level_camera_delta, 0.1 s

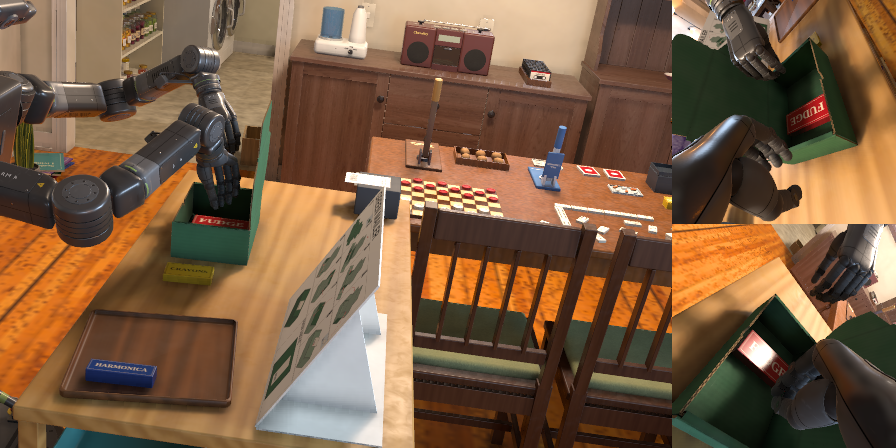R -176 667 1685, 21 98 0, 0 0 100, 0, tips 15 40 124, 21 52 126, 4 51 125, -13 52 122, -28 54 110. L -204 637 1920, 23 97 8, -33 0 95, 30, tips 15 -24 124, 21 -69 126, 4 -69 125, -12 -70 121, -27 -72 109. Base. Camera 779, 5 38 92, 99 -12 0

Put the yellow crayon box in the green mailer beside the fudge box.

R494496475500500500556t500466501i501534501m500534502r499534501l499533501 L500500499500500500501t500501500i500500500m500500500l500500500 B500500500
